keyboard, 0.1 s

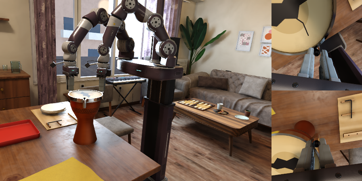R -351 281 1061, 0 100 0, -65 0 76, 17. L -175 279 1094, 0 100 1, 6 -1 100, 17. Base. Camera 575, 2 24 97, 100 -8 0

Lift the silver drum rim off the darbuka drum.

R> r1 e5 L> r2 e5 z7
